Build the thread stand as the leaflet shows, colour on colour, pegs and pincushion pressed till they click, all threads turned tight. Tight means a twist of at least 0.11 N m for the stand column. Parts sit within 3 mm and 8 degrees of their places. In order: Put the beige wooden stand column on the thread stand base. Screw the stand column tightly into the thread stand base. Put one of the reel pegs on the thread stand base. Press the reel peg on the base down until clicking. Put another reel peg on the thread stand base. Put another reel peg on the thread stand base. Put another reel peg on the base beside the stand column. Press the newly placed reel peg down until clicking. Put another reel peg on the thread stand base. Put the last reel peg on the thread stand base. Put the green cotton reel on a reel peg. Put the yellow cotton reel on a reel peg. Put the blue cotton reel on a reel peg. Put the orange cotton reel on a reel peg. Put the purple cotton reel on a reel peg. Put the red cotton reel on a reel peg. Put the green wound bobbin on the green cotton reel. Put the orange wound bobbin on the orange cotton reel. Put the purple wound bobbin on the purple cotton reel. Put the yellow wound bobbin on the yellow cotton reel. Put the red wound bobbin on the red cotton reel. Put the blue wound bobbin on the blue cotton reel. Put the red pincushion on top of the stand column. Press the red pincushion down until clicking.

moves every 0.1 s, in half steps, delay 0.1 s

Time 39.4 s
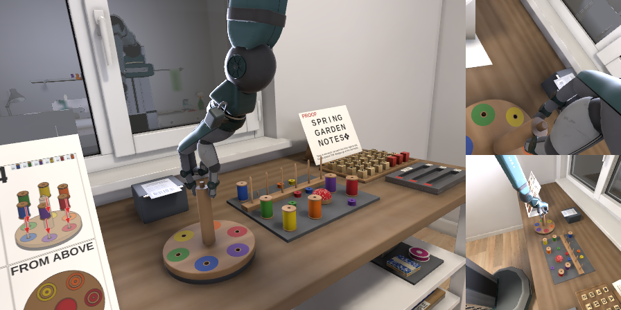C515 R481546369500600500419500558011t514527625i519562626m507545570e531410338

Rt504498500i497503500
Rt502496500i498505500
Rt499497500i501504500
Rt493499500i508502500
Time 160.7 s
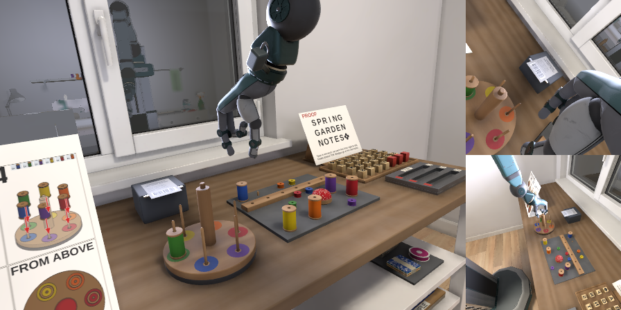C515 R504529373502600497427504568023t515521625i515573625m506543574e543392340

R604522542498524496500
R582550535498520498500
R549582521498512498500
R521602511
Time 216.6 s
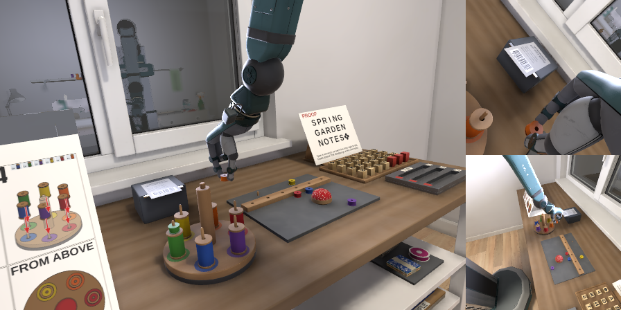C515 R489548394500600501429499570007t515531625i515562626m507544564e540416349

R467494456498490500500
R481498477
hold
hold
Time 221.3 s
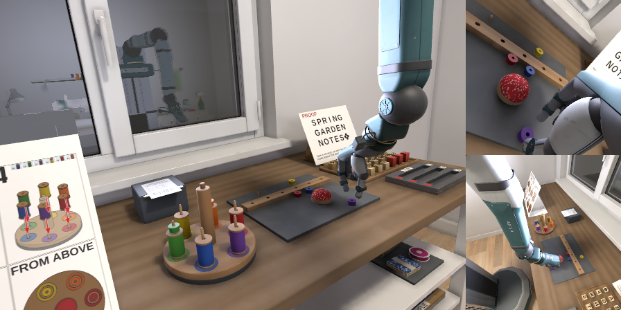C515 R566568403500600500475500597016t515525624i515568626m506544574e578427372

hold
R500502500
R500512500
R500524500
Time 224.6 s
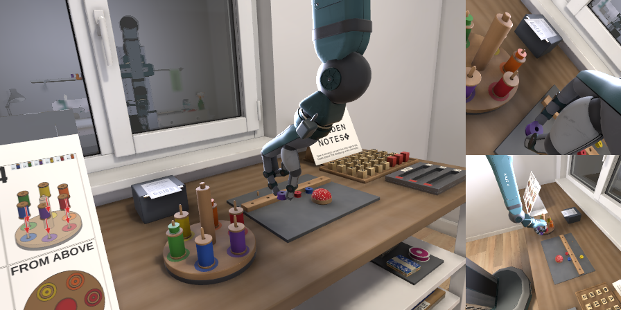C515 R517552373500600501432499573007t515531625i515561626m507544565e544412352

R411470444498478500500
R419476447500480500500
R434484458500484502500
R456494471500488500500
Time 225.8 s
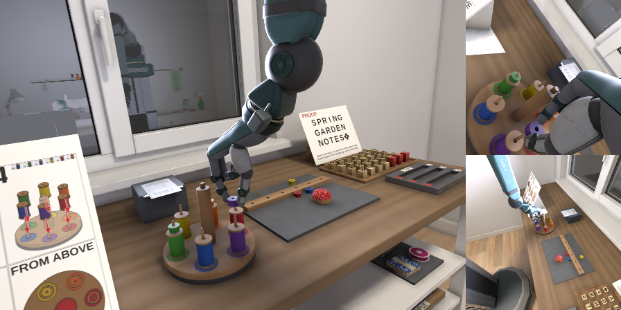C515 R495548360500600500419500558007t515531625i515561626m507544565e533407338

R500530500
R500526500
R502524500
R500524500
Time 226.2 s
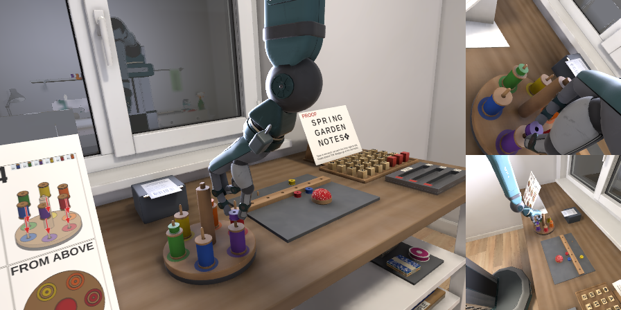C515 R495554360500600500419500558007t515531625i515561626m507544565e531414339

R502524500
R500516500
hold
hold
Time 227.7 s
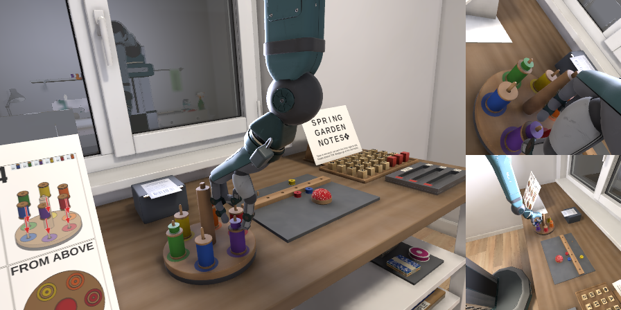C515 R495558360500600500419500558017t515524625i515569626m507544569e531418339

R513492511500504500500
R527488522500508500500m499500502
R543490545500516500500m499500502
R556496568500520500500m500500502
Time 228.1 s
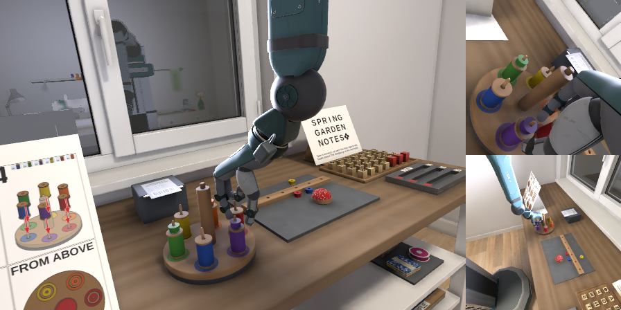C515 R498556362500600500421500561016t515525625i516568626m507544571e532416341

R561502584500524500500m500500502
R561506592500524498500m500500502
R556510596500524498500
R554510597500522498500
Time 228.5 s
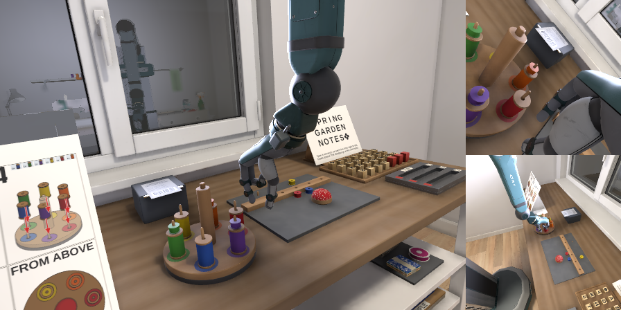C515 R510557378500600499431501573016t515525625i516568626m506543573e541417351

R552512599500522498500
R548512601500520500500
R546512601500520500500
R546512601500518498500
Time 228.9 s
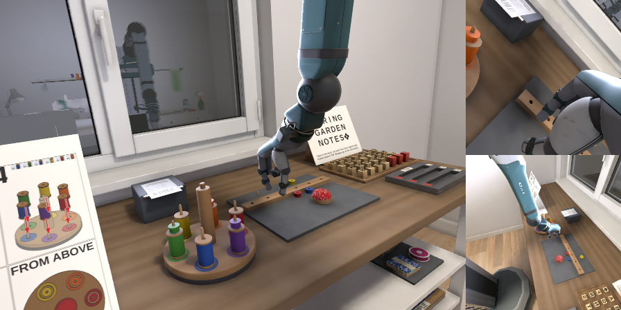C515 R520559398501600498444502583016t515525625i516568626m506543574e551421359

R544512603500516498500
R544512603500516500500
R542514603500516500500
R542514601500514500500
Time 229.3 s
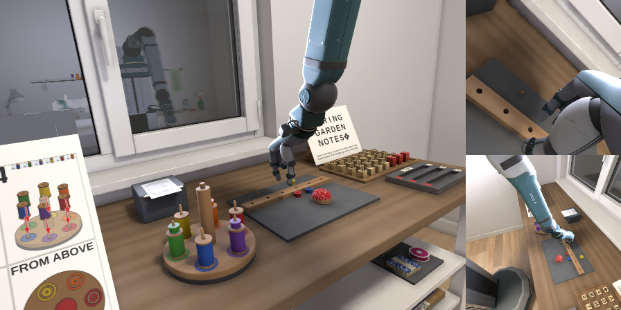C515 R528562419501600497454503589016t515525625i516568626m506543574e560428365

R538514597500512500500
R535516586500512500500
R526518564500508500500
R520516541502504500500
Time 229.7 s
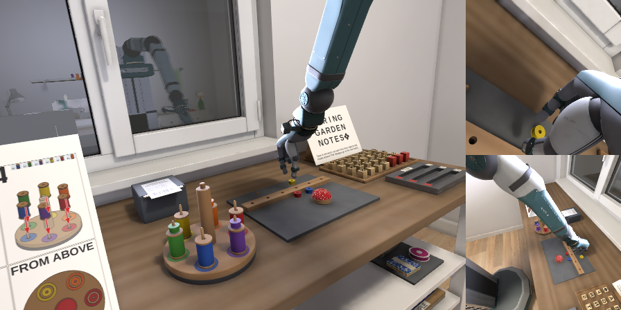C515 R536565439501600496463504593016t515525625i516568626m506543574e568439369

R511510519502502500500
hold
hold
hold
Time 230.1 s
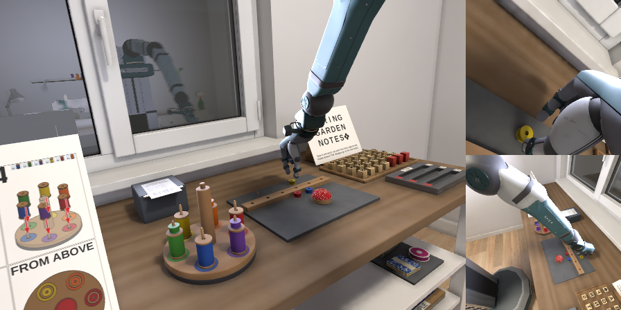C515 R538568444501600497466504594016t515525625i516568626m506543574e570445369

R500514502
R498526502
R498530500
R500524500
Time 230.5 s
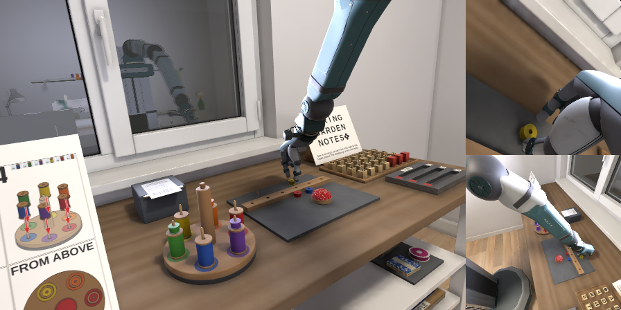C515 R538571445501600497465504594016t515525625i516568626m506543574e570449368

R500516498
hold
hold
hold
Rt500507500i500494500
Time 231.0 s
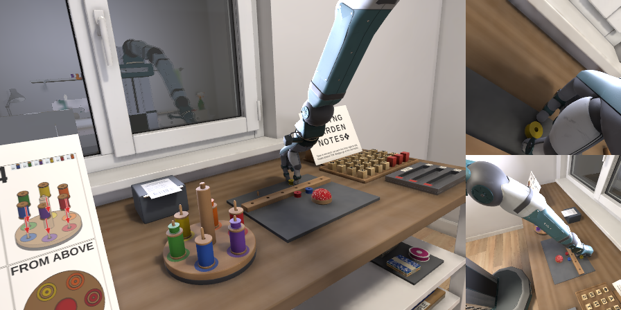C515 R538574445501600497465503594016t515525625i515568626m506543574e571453367

hold
Rt500507499i500493499
Rt500506499i501493499
Rt500503499i500496499
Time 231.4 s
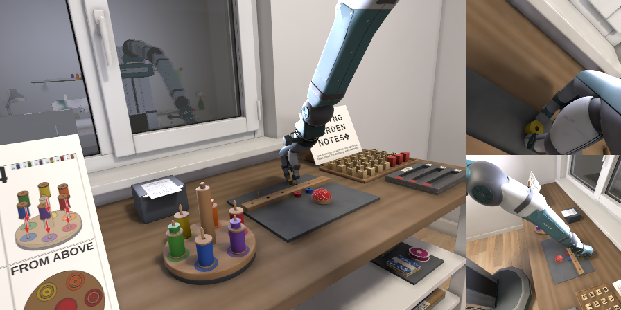C515 R538574445501600497465503594007t515531625i515564626m506543574e571453367

Rt500506498i501493498m500500498
R492496498500498500500t500507498i501492498m500500497
R477486491500496500500m500500497
R453476479500492500500m500500497
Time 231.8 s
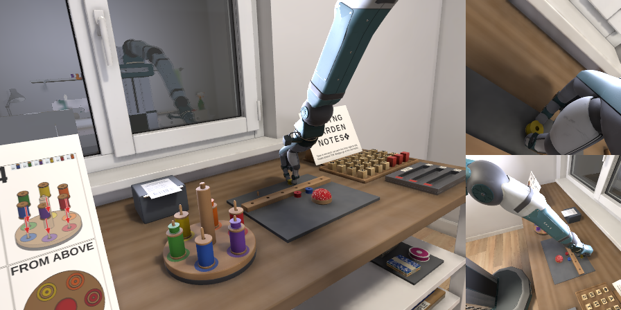C515 R537573444501600497465503593006t515532624i515562626m506544572e570453367

R432470462500486500500t501507498m500500497
R417468447500482500500m500500497
R414468437500482500500
R414468431498482500500m500500497
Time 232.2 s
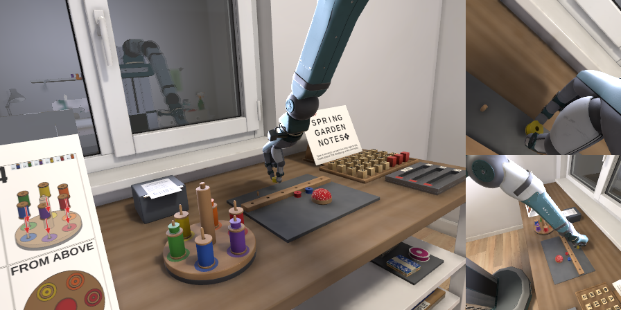C515 R522567435502600498455503589006t515532624i515562626m506544568e563444366

R416466427498482500500
R419466423500482500500
R421466421500480500500m500501498
R421466419498480500500
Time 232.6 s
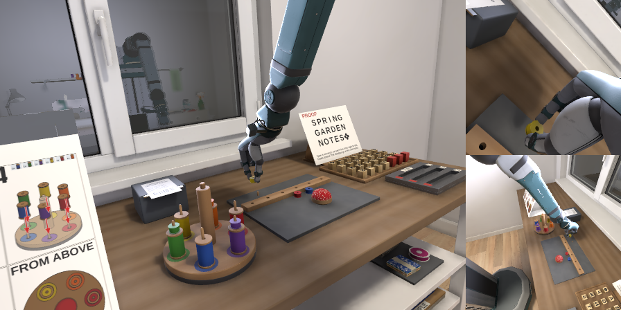C515 R506560420502600498444503583006t515532624i515562626m506544566e552434361

R423468417498482500500
R425468415498480500500
R425468415500480500500
R425470413500480500500
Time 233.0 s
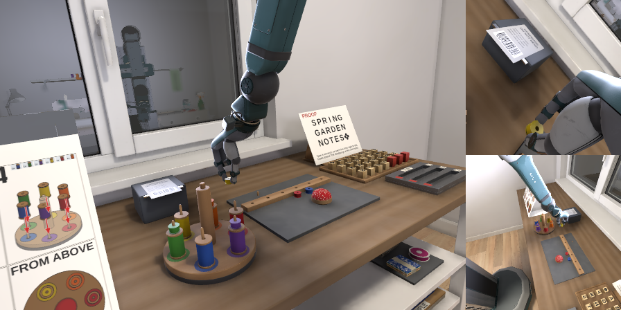C515 R490553403503600498432503574007t515532624i515562626m506545565e543425354

R427470413498480500500
R429474414498480500500
R431478416500482500500
R440484428500484500500
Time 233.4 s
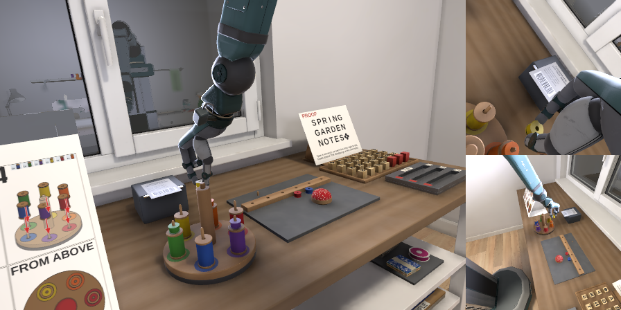C515 R476547386503600498422504563007t515532624i515562626m506545565e535418344

R455492447500488500500
R474498468
R487498485
R496498496500500500500
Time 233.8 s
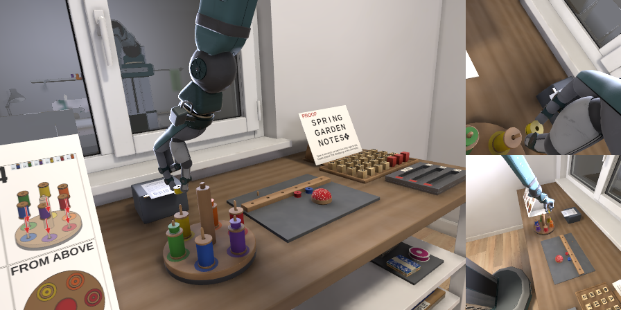C515 R468546376503600498418503557007t515532624i515562626m506545565e530417338

hold
R500500500500500500500
R500508500
R502524500
R502532500
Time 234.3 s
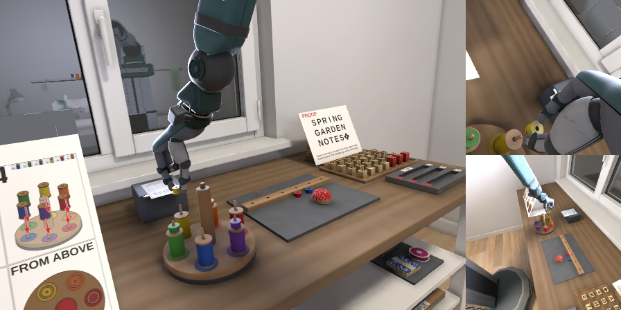C515 R468546376503600498418503557007t515532624i515562626m506545565e530417338

R500532500
R500528500
R500526500
R502524500
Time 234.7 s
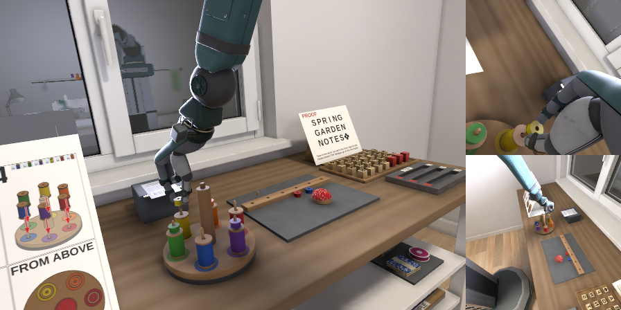C515 R468553376503600498418504557007t515532624i515562626m506545565e529423338

R502524500
R500522500
hold
hold
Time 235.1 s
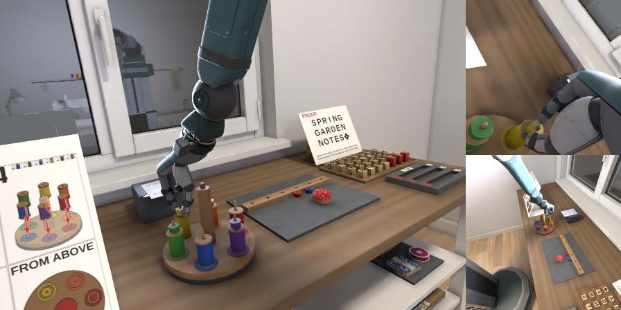C515 R468558376503600498418504557007t515532624i515562626m506545565e529428338

hold
hold
Rt500504499i500497499
Rt500501500i500500501
R500500500t500498500i500502500
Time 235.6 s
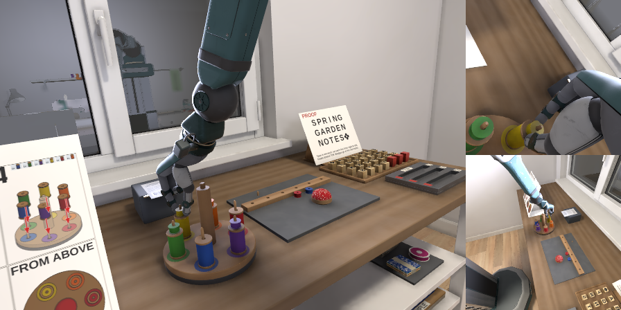C515 R468558376503600498418503557007t515531624i515562626m506545565e529428338

Rt500496500i500504500
Rt500494500i500505499m500500502
Rt500496500m500499505
Rm500500504
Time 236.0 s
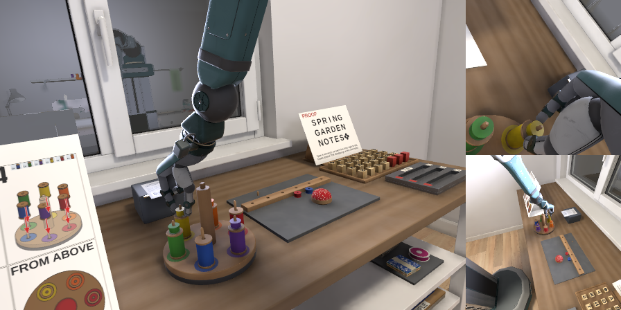C515 R468558376503600498418503557013t515527624i515566626m506545565e529428338

Rm500499506
R504490502m500500505
R508472506500502500500m500499504
R525462524500506500500m500500502
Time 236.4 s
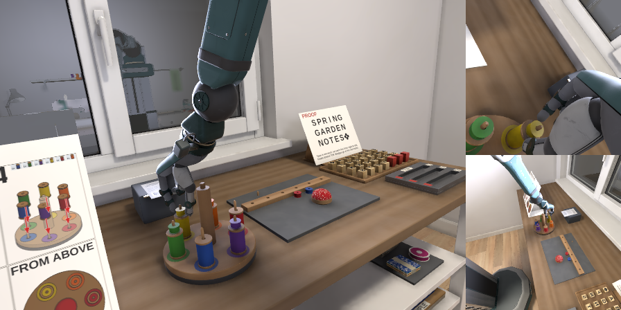C515 R468557376503600498418503557016t515525624i515569625m507543572e529428338

R547464545500512500500
R570480560500516500500
R584496567502520502500i500499500
R592510566502520502500
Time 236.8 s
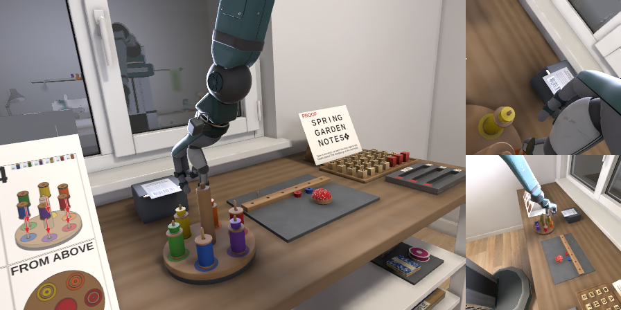C515 R477551384502600498423503563016t515525624i515569625m507543574e533420343

R594518564500520500500
R596522562500520500500
R596526562502520500500
R597526558502520500500
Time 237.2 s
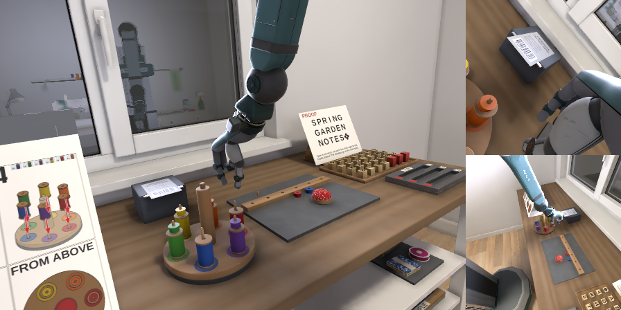C515 R496554397501600498433502574015t515525624i515568625m507543574e542420352

R597526558500522500500
R597528556500522500500
R597530556502522500500
R595528554502520500500
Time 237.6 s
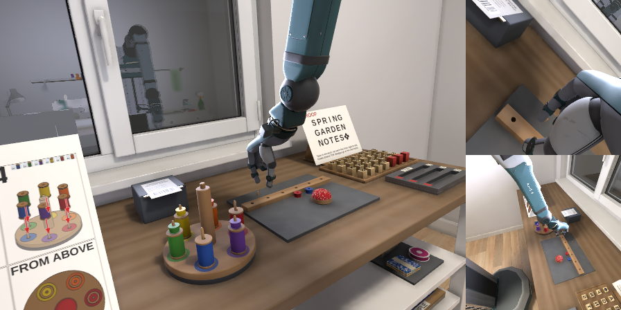C515 R515560409500600499445502584015t515525624i515568625m507543574e552425361

R591528552502520500500
R576526543502516500500
R554524529502510500500
R531518518502506500500
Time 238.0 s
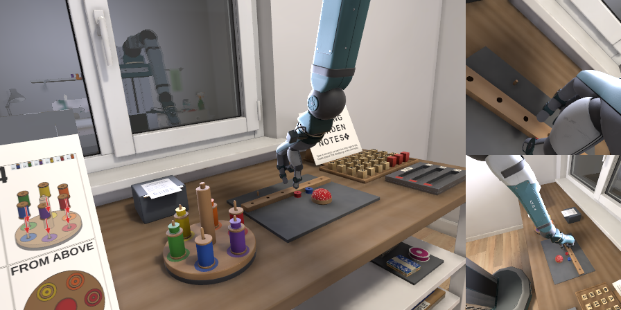C515 R533566419500600499457500590015t515525624i515568625m507543574e562430367

hold
hold
hold
R502500500
hold
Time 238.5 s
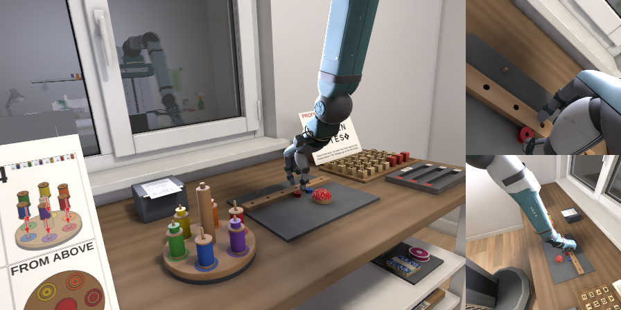C515 R537568421500600500460500592015t515525624i515568625m507543574e565433368

R502500498t500505500i500495500
R502502494
R505504490t500505500i500495500
R507510488t500502500
R507514488t501505499i501494499m500500498
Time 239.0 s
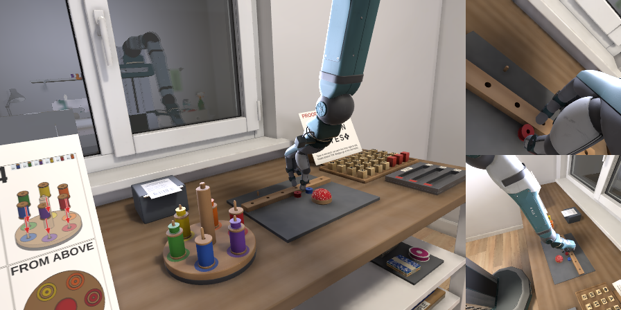C515 R537568420500600500460500592008t515530624i516563625m507543574e565433368

R504518492t500501499i500498499m500500501
R502516496t500505499i500495499m500500499
R500510494t499500500i499500500m500500501
R501506488t500504499i500497499m500500498
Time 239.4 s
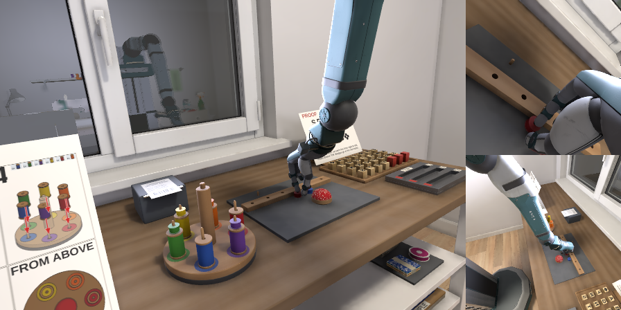C515 R538571419500600500460499592003t515533624i516559624m507543573e565435368

R503504482t500498501i500504501m500500501
R503504480i499504501
R503504478498498500500i499505502
R503504478
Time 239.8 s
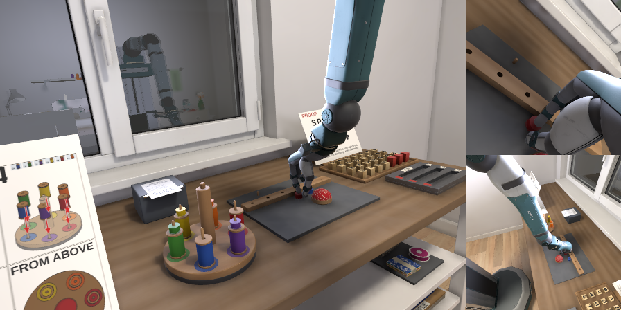C515 R539571416499600501460499592004t515533624i516560625m507543574e564435368

R503502484
R500498494
R493490510
R489482521i500498499
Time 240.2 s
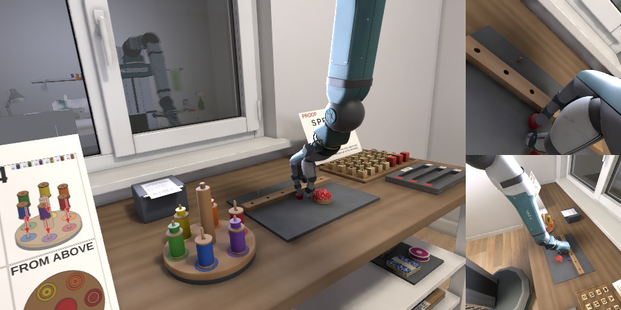C515 R539571413500600500459499591006t515532624i515564626m507543574e564433367

R491486517
R498494508
hold
hold
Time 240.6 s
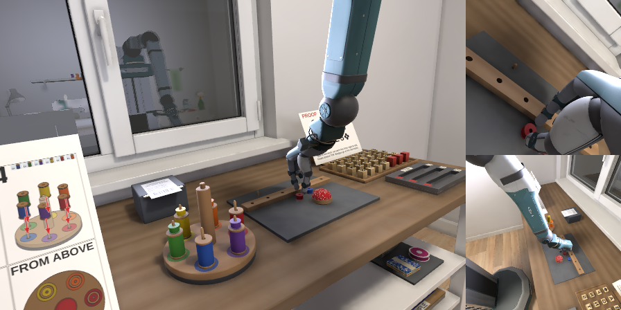C515 R538569416500600500459500591005t515532624i515561625m507543574e564432367

Rt500494500i500506500
Rt500493500i500507500
hold
hold
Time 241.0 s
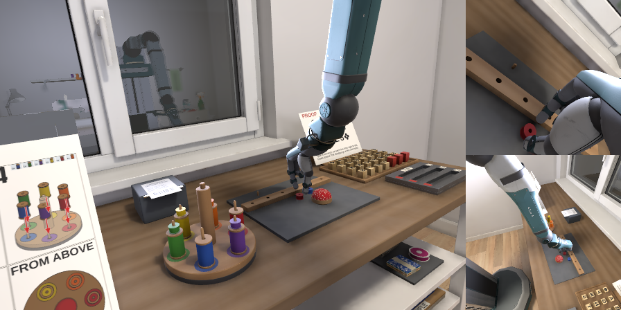C515 R538568416500600500459500591013t515527624i515567625m507543574e564432367

R500502500
R500514502500500500500
R502524504
R502526502
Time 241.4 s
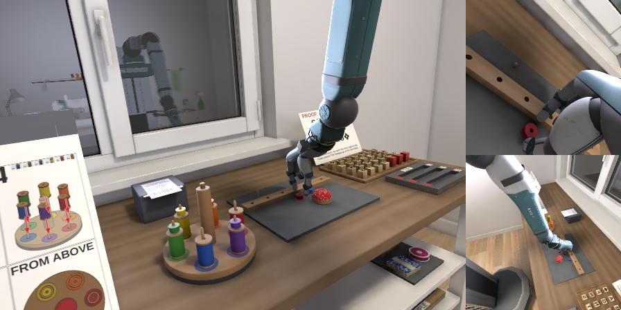C515 R538570417500600500459500591015t515525624i515568625m507543574e564433367

R502520498
hold
hold
hold
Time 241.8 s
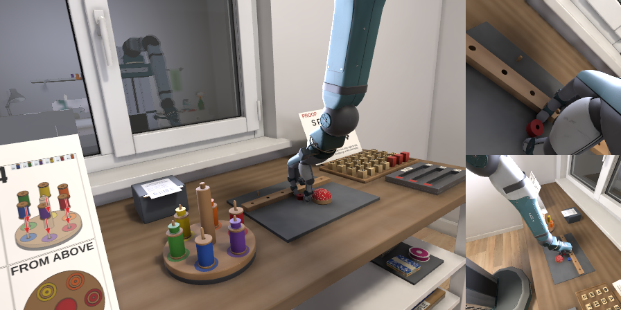C515 R538574416500600500459500591015t515525624i516567625m507543574e564437367

Rt500506500i499497501
hold
Rt500506500i500495500
Rt500505500i501493500
Rt500500499i500497500
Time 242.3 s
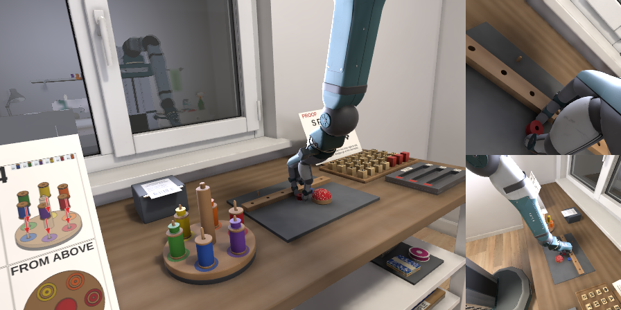C515 R538574417500600500459500591008t515531625i515564626m507543574e564437367

Rt500504498i501494498m500500499
Rt500507498i501492497m500500497
Rt501508498
R494494496500498500500m500500497
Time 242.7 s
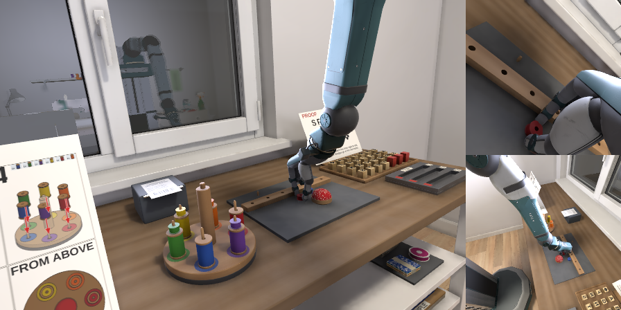C515 R538574417500600500459500591007t515531624i515561625m507544572e564437367

R485482485500496500500m500500497
R468468468500492500500m500500497
R449460451500486500500m500500497
R434454438500482500500
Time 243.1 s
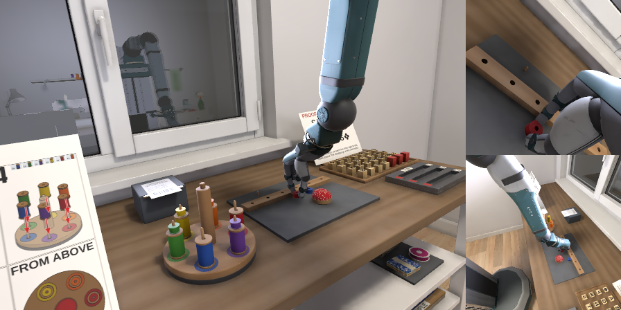C515 R533569412500600500455500589007t515531624i515562625m507544569e562433366

R428452431500480500500m500500497
R426450431500480500500
R424450429498480500500
R424450429498478500500
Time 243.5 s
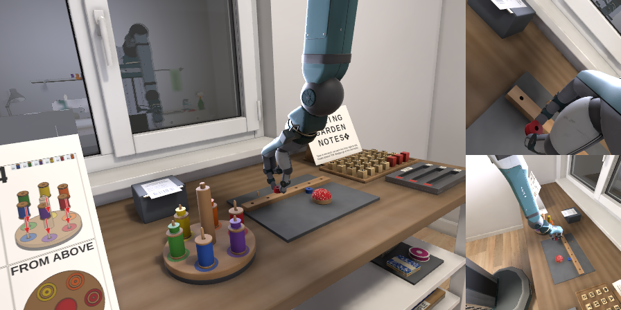C515 R519559398500600501443499582007t515531624i515562625m507544566e552422360

R422452427498478500500
R424456427498478500500
R428460429500480500500
R437470442500482500500
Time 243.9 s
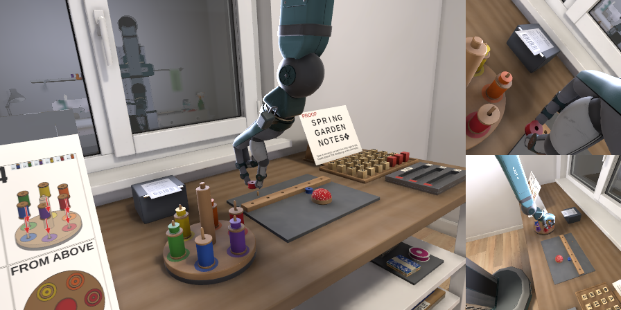C515 R504549384500600500431500572007t515531624i515562625m507544565e543412351

R453482457500488500500
R470494472498492500500
hold
hold
